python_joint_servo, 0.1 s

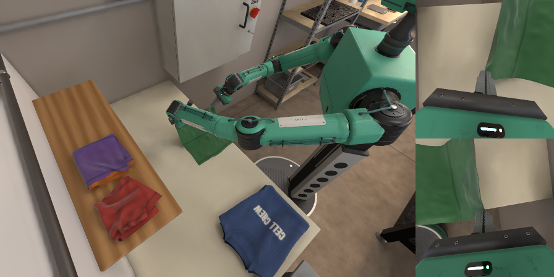R joints 39 27 -55 99 25 -78 -1, 647 -115 931, 51 7 -86, 72 -59 37, 2. L joints 75 10 -97 35 110 -56 -116, 811 73 933, 13 -41 -90, -71 60 -38, 2. Torso joints 778. Base. Camera 553 746 1776, 7 -58 -81, -98 -20 5
right.servo_j([0.682, 0.471, -0.968, 1.723, 0.432, -1.363, -0.011])
right.gripper.move(0.002)
left.servo_j([1.311, 0.171, -1.685, 0.617, 1.924, -0.978, -2.019])
left.gripper.move(0.002)
torso.move(0.778)
base.move(0.000, 0.000, 0.000)

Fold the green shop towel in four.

right.servo_j([0.672, 0.453, -0.981, 1.764, 0.402, -1.414, 0.027])
right.gripper.move(0.000)
left.servo_j([1.325, 0.263, -1.700, 0.776, 1.895, -0.949, -1.947])
left.gripper.move(0.000)
